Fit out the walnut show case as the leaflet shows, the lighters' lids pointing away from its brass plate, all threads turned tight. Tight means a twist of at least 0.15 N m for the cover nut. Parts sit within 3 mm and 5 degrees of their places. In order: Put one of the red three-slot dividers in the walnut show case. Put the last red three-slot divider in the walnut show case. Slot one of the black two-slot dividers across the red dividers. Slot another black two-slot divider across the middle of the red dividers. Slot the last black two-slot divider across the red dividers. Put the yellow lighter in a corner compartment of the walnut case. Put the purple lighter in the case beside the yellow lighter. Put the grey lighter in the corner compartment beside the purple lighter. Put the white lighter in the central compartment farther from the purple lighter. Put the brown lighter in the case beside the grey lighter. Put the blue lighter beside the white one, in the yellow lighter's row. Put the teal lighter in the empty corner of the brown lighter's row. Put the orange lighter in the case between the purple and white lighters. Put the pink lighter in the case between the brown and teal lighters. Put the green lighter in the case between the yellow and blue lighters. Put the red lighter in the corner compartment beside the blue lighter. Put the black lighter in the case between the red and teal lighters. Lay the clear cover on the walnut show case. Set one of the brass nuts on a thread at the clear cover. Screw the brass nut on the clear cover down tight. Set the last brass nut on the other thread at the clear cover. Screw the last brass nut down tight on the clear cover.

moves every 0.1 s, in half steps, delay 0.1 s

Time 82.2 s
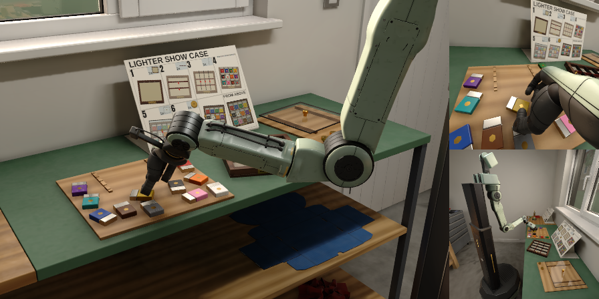C523 R453647530458591501502500600024t522527628i522586631m508552590r486548579e565608488

R500512504
R501526506500502500500
R500526504
R500518500
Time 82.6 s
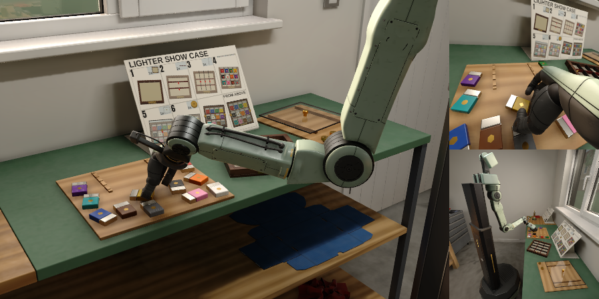C523 R453652531458591501503500600024t522527628i522586631m508552590r486548579e565608488

R500512500
R500508500
R500504500
hold
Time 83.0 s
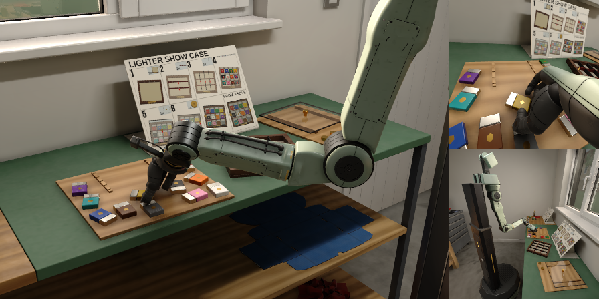C523 R453653531458591501503500600024t522527628i522586631m508552590r486548579e565608488

hold
Rt500501500i500498500
Rt500505500i501495500
Ri501495500
Ri501495500
Rt500501500i500498500
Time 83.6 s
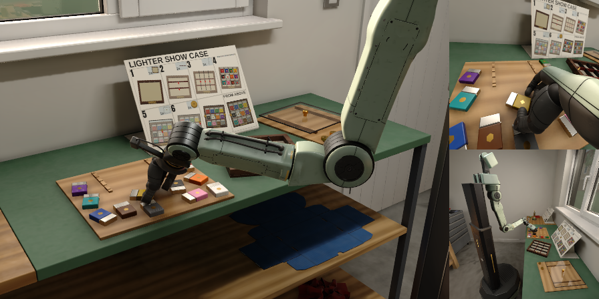C523 R453653531458591501503500600018t522530629i523582631m508552590r486548579e565608488

Rt501504498i501494497m500500498r500500499
Rt501510496i502488494m500499496r500500497
Rt502516494i503483492r500500496
Rm500500496
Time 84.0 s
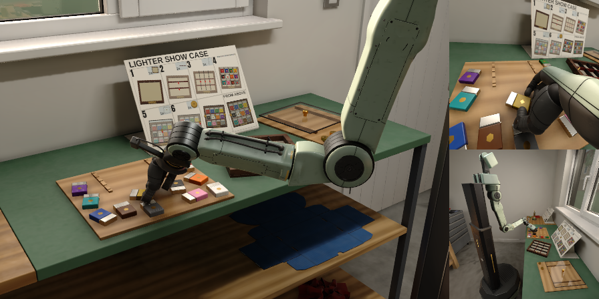C523 R453653531458591501503500600018t523530629i523581631m508552587r486548577e565608488

Rt501518493i503481492m500500496r500500497
Rm500500496r500500497
Rm500500496r500501497
Rm500500496r500501497
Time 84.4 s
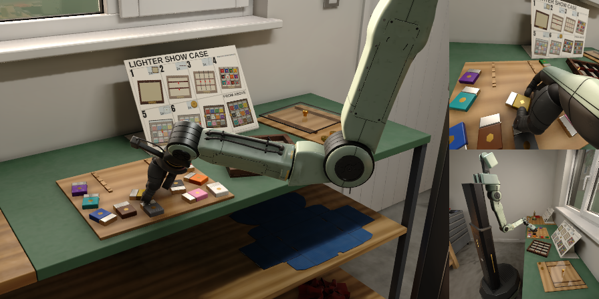C523 R453653531458591501503500600017t523530629i523581631m508552582r486549573e565608488

R500496500m500500496r500501497
R502470502
R509442507500504500500m500501497r500501497
R536430530500516496500
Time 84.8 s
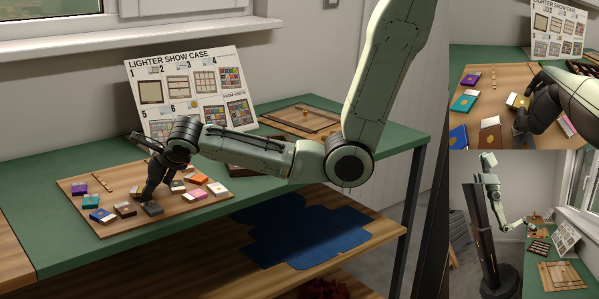C523 R455645533458591502506500600018t523530630i523580631m508552577r486550569e565608488

R563432557499526494500
R581454575499534492500m500501499r500501499
R592478584499540492500
R596490586497542492500
